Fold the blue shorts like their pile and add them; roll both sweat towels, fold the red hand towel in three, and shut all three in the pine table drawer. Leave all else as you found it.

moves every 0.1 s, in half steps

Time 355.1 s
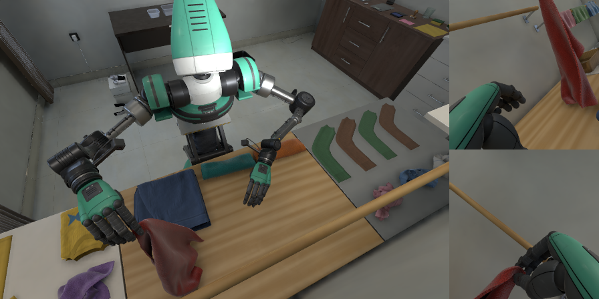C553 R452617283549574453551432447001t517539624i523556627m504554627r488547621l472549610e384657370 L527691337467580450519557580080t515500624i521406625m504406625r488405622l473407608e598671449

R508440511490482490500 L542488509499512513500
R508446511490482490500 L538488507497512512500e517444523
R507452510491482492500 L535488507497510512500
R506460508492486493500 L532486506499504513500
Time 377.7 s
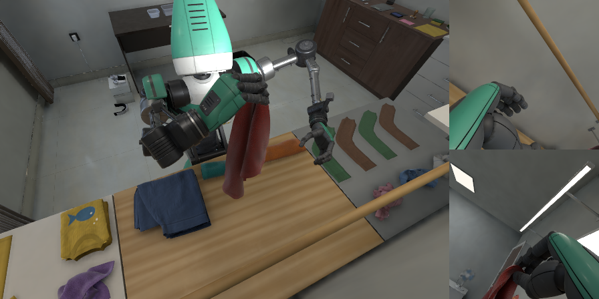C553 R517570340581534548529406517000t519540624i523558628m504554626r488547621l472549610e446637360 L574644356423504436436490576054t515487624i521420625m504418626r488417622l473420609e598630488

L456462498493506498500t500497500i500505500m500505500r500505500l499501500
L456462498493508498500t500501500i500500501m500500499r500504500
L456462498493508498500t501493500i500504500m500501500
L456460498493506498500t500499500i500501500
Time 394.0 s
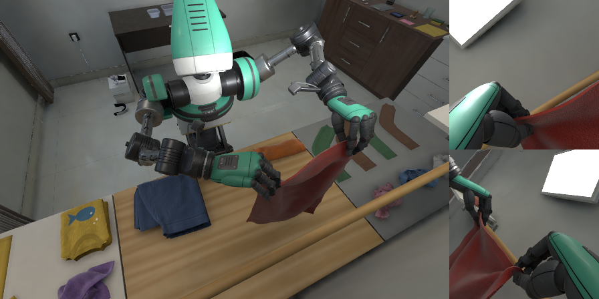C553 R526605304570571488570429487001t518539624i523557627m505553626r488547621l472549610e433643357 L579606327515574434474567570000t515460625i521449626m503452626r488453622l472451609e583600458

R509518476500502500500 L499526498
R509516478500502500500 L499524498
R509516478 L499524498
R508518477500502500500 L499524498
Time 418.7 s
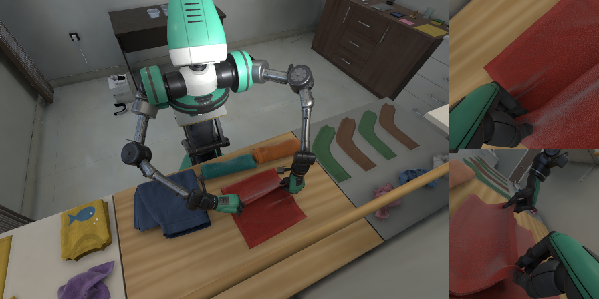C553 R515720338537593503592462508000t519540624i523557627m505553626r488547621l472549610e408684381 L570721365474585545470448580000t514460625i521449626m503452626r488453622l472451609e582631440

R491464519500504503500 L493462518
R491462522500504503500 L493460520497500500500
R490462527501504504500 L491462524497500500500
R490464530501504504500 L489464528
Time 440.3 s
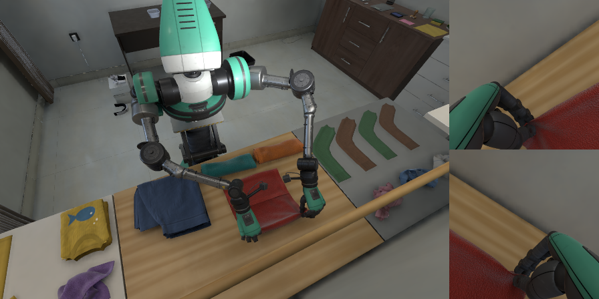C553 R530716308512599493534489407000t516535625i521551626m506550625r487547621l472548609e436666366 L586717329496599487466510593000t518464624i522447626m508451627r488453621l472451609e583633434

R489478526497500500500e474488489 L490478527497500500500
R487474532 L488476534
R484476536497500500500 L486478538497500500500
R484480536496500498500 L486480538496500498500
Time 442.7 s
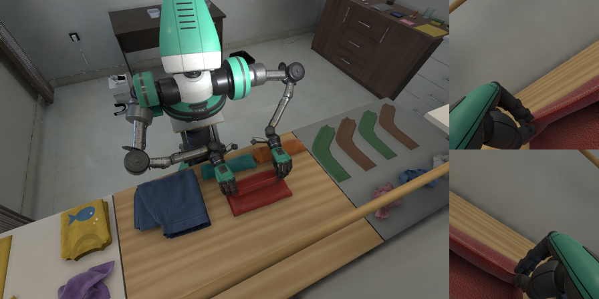C553 R513721356528581449528442423000t516536625i521551626m506551626r487547621l472548609e415679367 L569722377512581443472558577000t518463624i523447627m508450627r488453621l472451609e590659491

R487522532490500497500 L487522532490500497500e484528532
R489520528492500499500 L489520528492500496500e486522525
R493516520493500498500 L491514522493500498500e488516521
R495510514496500498500 L495512516496502498500e491510514
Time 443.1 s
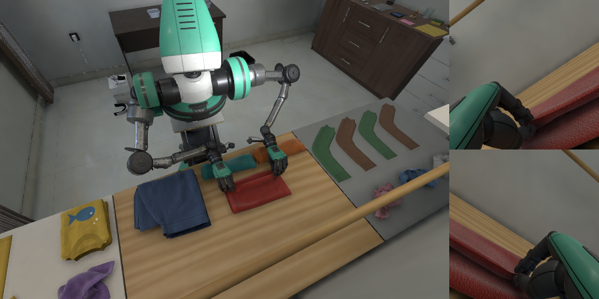C553 R511725361530577444527437427000t516536625i521551626m506551626r487547621l472548609e416682369 L566726383514577438473563573000t518463624i523447627m508450627r488453621l472451609e587664497

R496506508497500500500
L500502503
R500500500
hold
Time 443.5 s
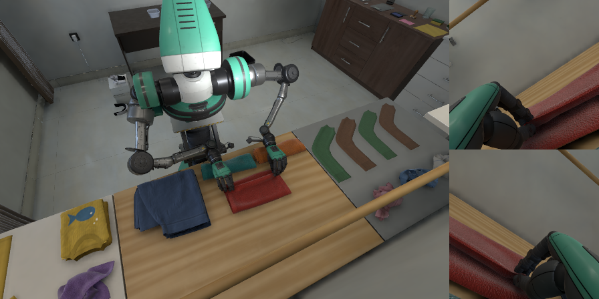C553 R510726362530576443527436428000t516536625i521551626m506551626r487547621l472548609e416683369 L566727383514577437474564573000t518463624i523447627m508450627r488453621l472451609e586664498

hold
Le482526523
Le464550542
Le453560547
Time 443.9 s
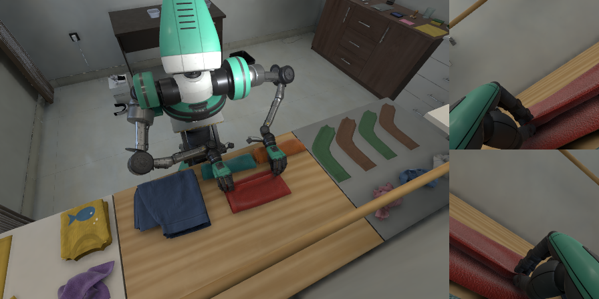C553 R510726362530576443527436428000t516536625i521551626m506551626r487547621l472548609e416683369 L566727383514577437474564573000t518463624i523447627m508450627r488453621l472451609e583669502

Le449558542
L501500502e447556539
Le445554533
Le446550528
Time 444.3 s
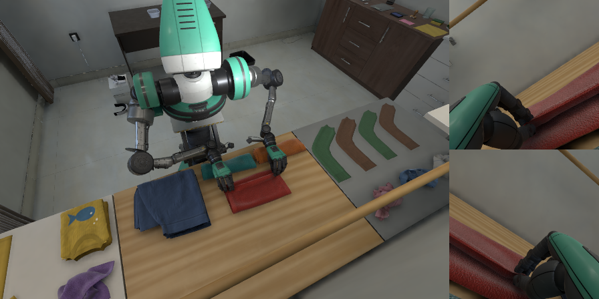C553 R510726362530576443527436428000t516536625i521551626m506551626r487547621l472548609e416683369 L566727383514577438474564573000t518463624i523447627m508450627r488453621l472451609e572680510

Le453542520
hold
hold
hold
hold
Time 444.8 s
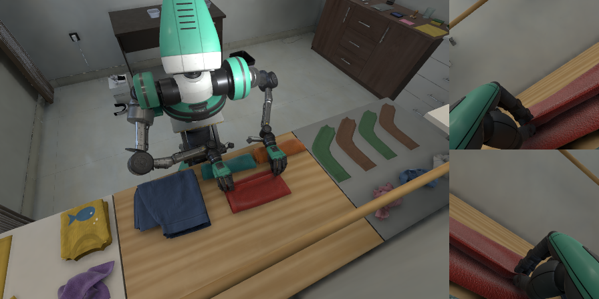C553 R510726362530576443527436428000t516536625i521551626m506551626r487547621l472548609e416683369 L566727383514577437474564573000t518463624i523447627m508450627r488453621l472451609e566686513

R500498503 L500498503i496522490
R498498504t502527487i499485493m498494496r499505501l499505501 L498498504t500474488i497517492m496507495r499494501l499495501
R498496507506500501500t500505497i500505500m498511500r499518502l498514502 L499494506504498502500t498496497i498498499m496491499r499486502l498484502
R498492507511500504500t498484500i499520501m498521501r498528501l499527501 L498490507511498504500t497517500i498481499m499478499r499475502l499476501
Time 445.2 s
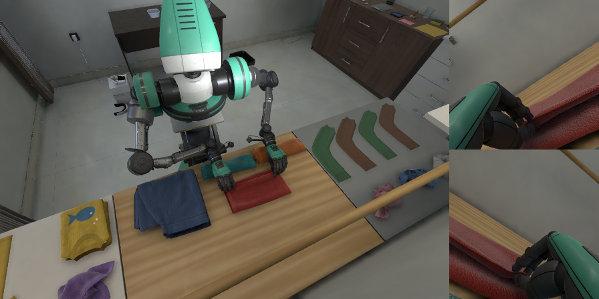C553 R510726363530577444527437427000t517537624i526551626m504553626r487553622l471554610e416683369 L566727384514577438473563573001t518462624i523445627m504448626r487448622l471445610e567684513

R496490508518500507500t498478500i496526500m500524500r501522500l500524499 L496490508516500505500t497523501i499478499m500478500r499474500l501477500
R497490510520500507500t499476501i497520499m500518499r502510499l501513499 L497490510520500507500t498524501i499479498m500484499r501483499
R497488510524500509500t500489500i498511498r501506499l502507498 L497488510524500509500t500511500i500490499m499490499r501492498l502492499
R496484508526500511500t500497500i499503499l501504499 L496486508527500510500t500502500m499495499l501496499
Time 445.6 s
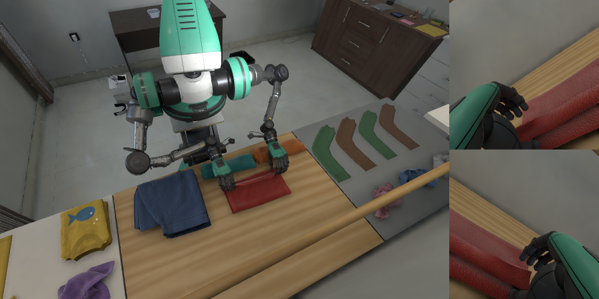C553 R509724366525587458530452418047t515515624i521577625m504577625r488575622l472577610e414682368 L565724387508587452470548582047t515485624i521422625m504424625r487423622l472422610e577672509

R496478508528500511500t500501500l501504499e494482492 L496480508528500511500i500501500e532450476
R498474507530500510500e496478491 L496472505531500512500e521464482
R498464504531500512500m500499500 L497462502534500512500e522472479
R499454498532500513500 L497456500534500512500e523476471
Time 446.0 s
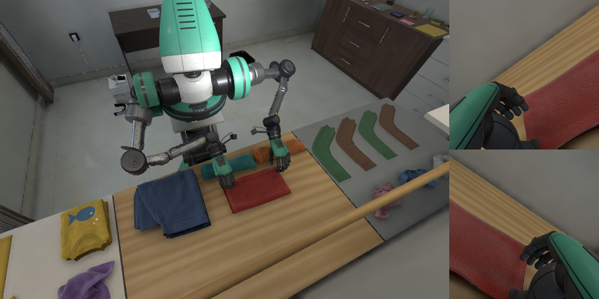C553 R508718368517596479533474409046t515516624i521577625m504578625r487578622l472580609e413678367 L564718389501596473467525591046t515484625i521423625m504423625r487423621l473420609e583663504

R501448494534500512500 L499450496534500512500e524482462
R503444490531500512500 L501446492532500513500e526482458
R504448489526500511500 L500448490526500511500e522482456
R506456491520500507500 L501456492519500509500
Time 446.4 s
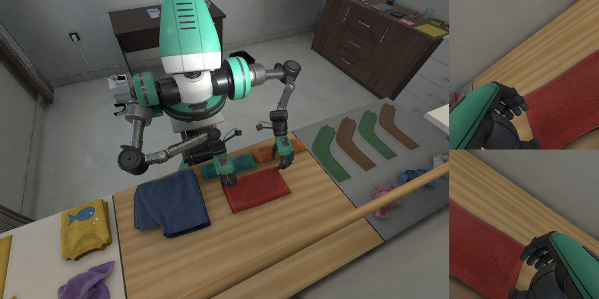C553 R508708367510599498534494406046t515516624i521577625m504577625r487578622l472580609e414673364 L564709388494600492466505594046t515484625i521423625m504423625r487423621l473420609e588659496

R502474496511500504500 L501472494511500504500
hold
R500498500500500500500
hold
hold
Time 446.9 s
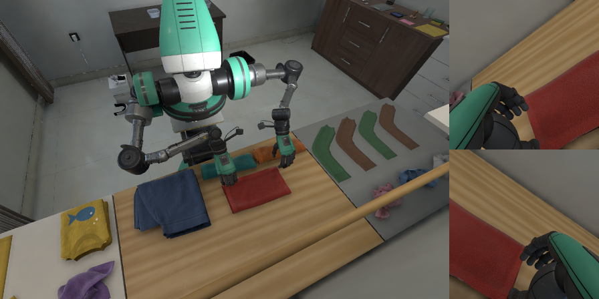C553 R509705366508600503535500406046t515516624i521577625m504577625r487578622l472580609e415671364 L564706387492600497466500594046t515484625i521423625m504423625r487423621l473420609e589657493

B495500501
B486501502
R498498504 L498498504500500500500 B475502503
B464503505
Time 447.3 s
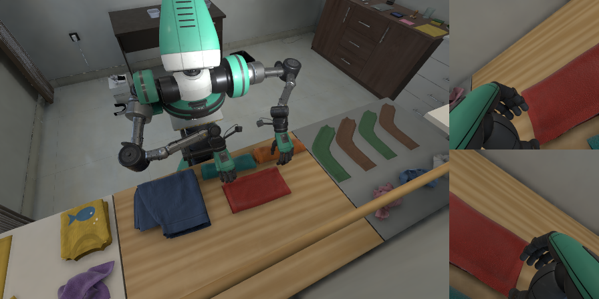C553 R508705373508600503535500406046t515516624i521577625m504577625r487578622l472580609e414671369 L563706394492600498465499594046t515484625i521423625m504423625r487423621l473420609e588657498

B455503506
B448504507
L500498503 B442504508
B437504509
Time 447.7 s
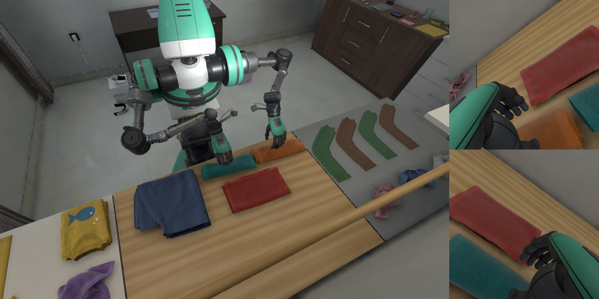C553 R504705396508600503537500407046t515516624i521577625m504577625r487578622l472580609e411671389 L559706419492600497463500593046t515484625i521423625m504423625r487423621l473420609e582657522

B433505509
B431505509
B431505510
B432504510
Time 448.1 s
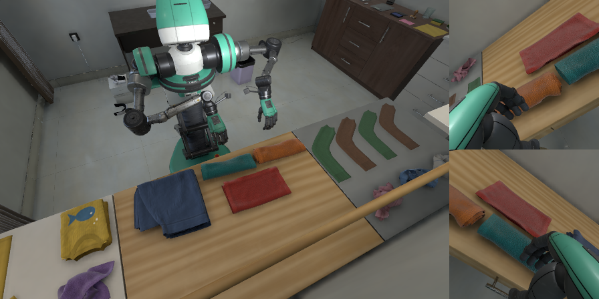C553 R499705427508600503540500408046t515516624i521577625m504577625r487578622l472580609e406671415 L553705451492600497460500592046t515484625i521423625m504423625r487423621l473420609e573657553

B436505509
B440504508
B447504507
B454503506
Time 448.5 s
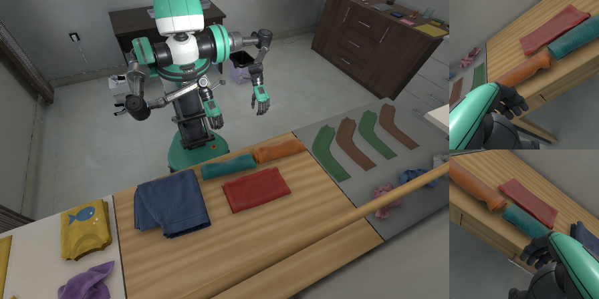C553 R493705451508600503542500409046t515516624i521577625m504577625r487578622l472580609e400671439 L547705477492600496458500591046t515484625i521423625m504423625r487423621l473420609e564657581

B463503505
B472502504
B482501503
hold
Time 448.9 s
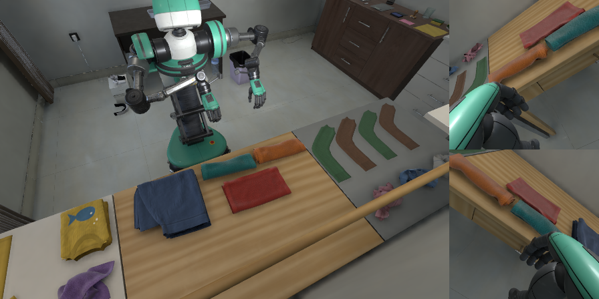C553 R491705462508600503543500410046t515516624i521577625m504577625r487578622l472580609e398671451 L544705488492600496457500590046t515484625i521423625m504423625r487423621l473420609e560657594

hold
hold
hold
hold
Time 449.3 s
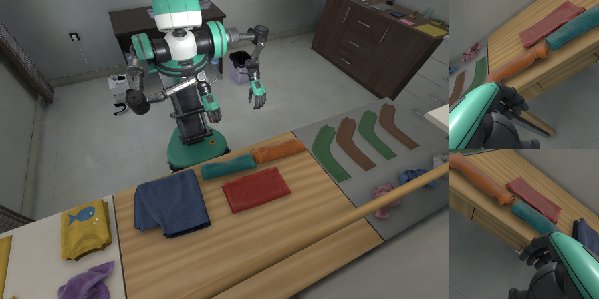C553 R491705461508600504543500410046t515516624i521577625m504577625r487578622l472580609e398671451 L545706487492600497457500590046t515484625i521423625m504423625r487423621l473420609e560657594

hold
R496508498493500498500t500502500r500498500l500498500
R492518493486502495500t500507499i500497500m500499500
R487530489480502493500t500502500i500500501m500500501
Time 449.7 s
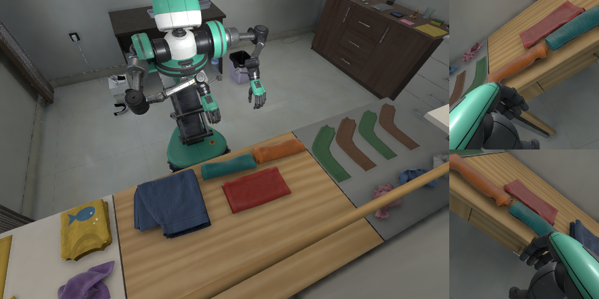C553 R490707460510599497542493410041t515520624i521576625m504577625r487576622l472578609e396672451 L545706487492600497457500590046t515484625i521423625m504423625r487423621l473420609e560657595

R483536487473502490500t500507499i500497500m500498500
R481542484470502490500t500498500i500499500m500499500
R484542482472502489500i500499500
R487542479471502487500
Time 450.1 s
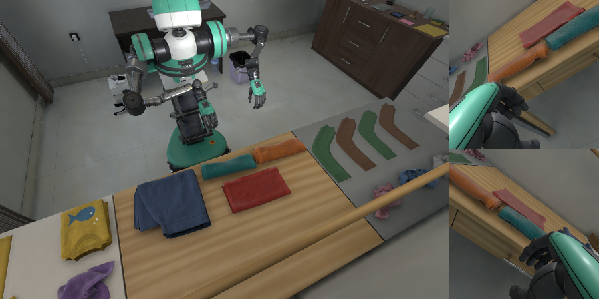C553 R487716456518595476540471413041t515520624i521575625m504576625r487576622l472578609e391676452 L545706488492600496457500590046t515484625i521423625m504423625r487423621l473420609e560657595

R487544479469502488500e486514505
R486544478470504490500
R488544477470504490500
R488544474469502488500
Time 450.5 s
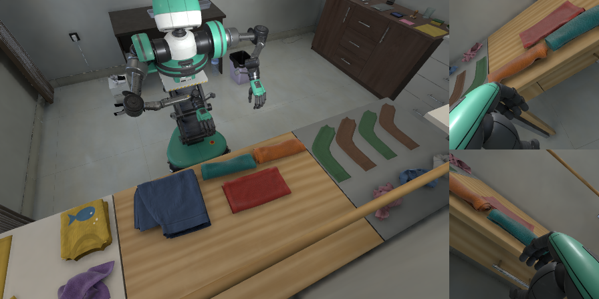C553 R484725450524586455534449421041t515519624i521575626m504576625r487576622l472578609e389679453 L545706487492600496457500590046t515484625i521423625m504423625r487423621l473420609e560657595

R490546473469502488500
R491546472472502489500e503520510
R493546470472502489500e510520510
R495546469471502487500e512524513
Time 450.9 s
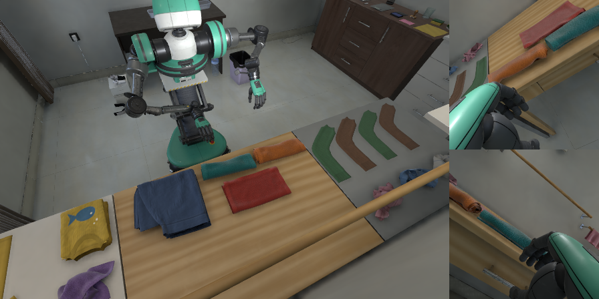C553 R483734443530572437528430434041t515519624i521575626m504576625r487576622l472578609e389684456 L545706487492600496457500590046t515484625i521423625m504423625r487423621l473420609e560657595

R495550466469502488500e516528515
R497548462469502488500
R498548460472502489500
R499544461474502489500
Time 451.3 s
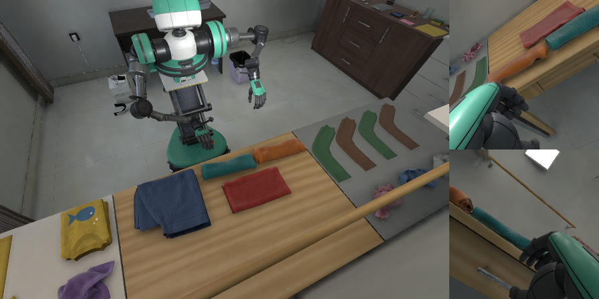C553 R482744434534553423521416451041t515519624i521575626m504576625r487576622l472578609e394691460 L545706487492600497457500590046t515484625i521423625m504423625r487423621l473420609e560657595

R500540466477502492500
R500530473482500493500
R499520481488500494500
R498510491
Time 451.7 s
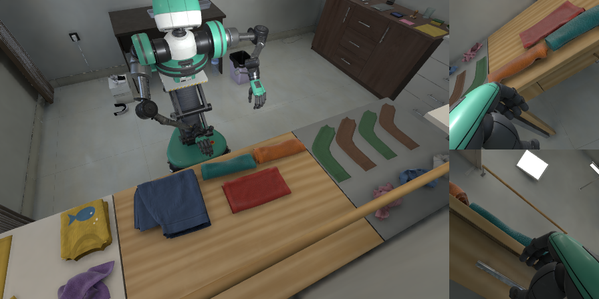C553 R482749429536542417517409461041t515519624i521575626m504576625r487576622l472578609e398696464 L545706487492600496457500590046t515484625i521423625m504423625r487423621l473420609e560657595

hold
hold
R504502495t500502501i500497500m500497500r500497500l500497500
R505506486t500502500m500499500
R507510480t501511499i500493499m500497500
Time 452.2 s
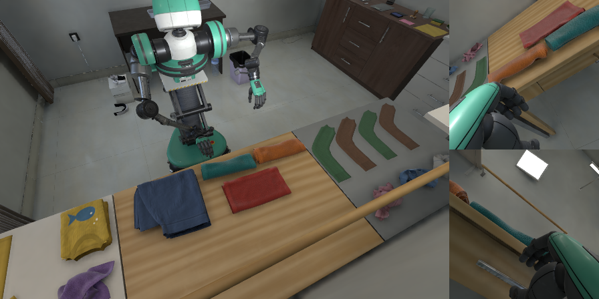C553 R483750427536542417517409461038t515520624i521573626m504574625r487574622l472576609e399696465 L545706487492600496457500590046t515484625i521423625m504423625r487423621l473420609e560657595

R509512476t500502500i500498500m500499500e517500503
R511512474t500508499i500496499m500497500
R511512474t499496501i500503500m500499500
R510514473
